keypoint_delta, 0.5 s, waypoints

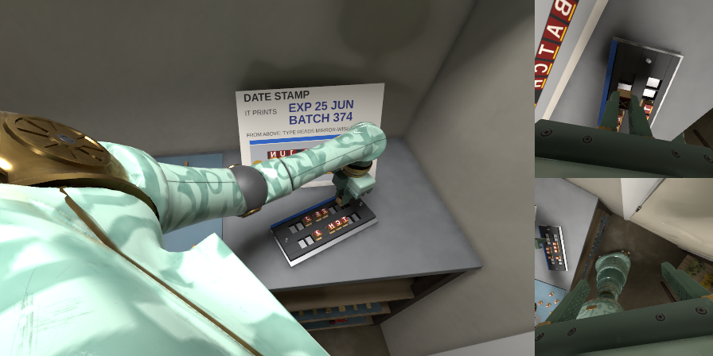R 453 136 25, 1 100 1, 69 0 -72, 110. L 207 594 417, -1 100 0, 46 0 -89, 15. Base. Head 46 51. Camera 669, 0 77 63, 100 0 0

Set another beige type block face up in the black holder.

R500500500 L501525499492501514506501487 B500500500
